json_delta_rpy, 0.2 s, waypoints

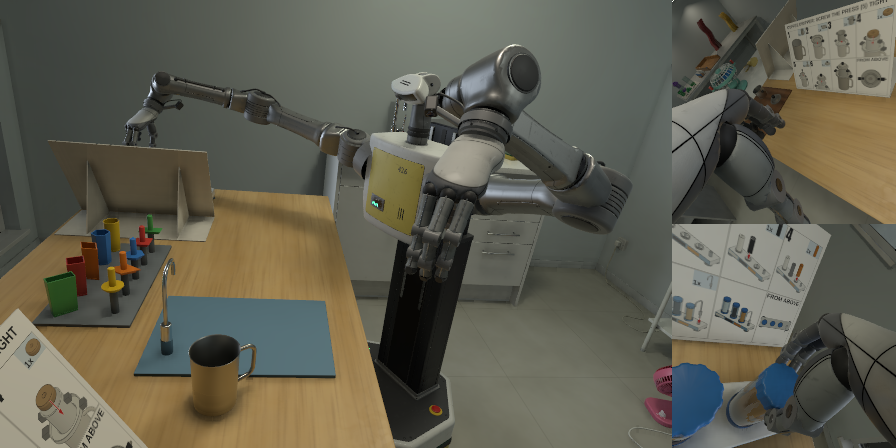R 654 -697 170, 0 0 -100, 91 42 0, 51, tips 13 17 134, 26 83 136, 7 85 136, -11 43 71. L 609 570 366, 0 0 -100, -91 -42 0, 104, tips 9 10 133, 25 -112 135, 6 -113 135, -11 -113 131. Base. Camera 1035 898 601, -57 -72 -39, -81 58 10

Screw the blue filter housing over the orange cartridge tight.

{"right": {"position": {"x": 0.0, "y": 0.4, "z": -0.2}, "rotation": {"roll": 0.0, "pitch": 0.1, "yaw": -11.5}, "grip": 0.34, "thumb": {"thumb_x": 1.0, "thumb_y": 17.0, "thumb_z": -2.0}, "index": {"index_x": -1.0, "index_y": -8.0, "index_z": -1.0}, "middle": {"middle_x": 0.0, "middle_y": -9.0, "middle_z": -2.0}, "ring": {"ring_x": 0.0, "ring_y": 0.0, "ring_z": -2.5}}, "left": {"position": {"x": 0.0, "y": 0.4, "z": -0.1}, "rotation": {"roll": -0.3, "pitch": -0.1, "yaw": -0.5}}, "base": {"forward": -0.1, "left": -0.1, "turn_left": -0.1}}
